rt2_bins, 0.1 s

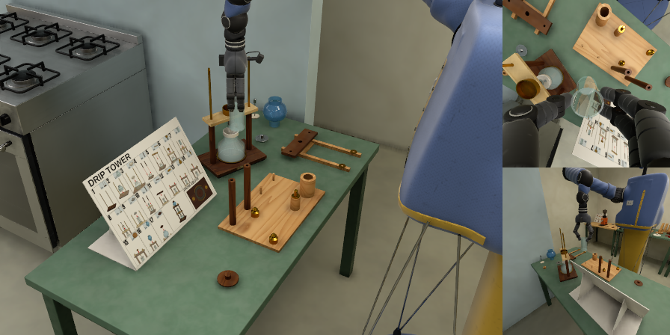R 754 -137 338, -1 0 -100, -46 89 0, 41, tips 0 -32 177, 15 32 178, -15 31 178. Base. Camera 11 1191 1136, 38 -73 -57, -89 -46 0

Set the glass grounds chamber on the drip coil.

0 139 113 129 128 128 128 211 128 128 128 128 128 128 128 128 128 128 128 128
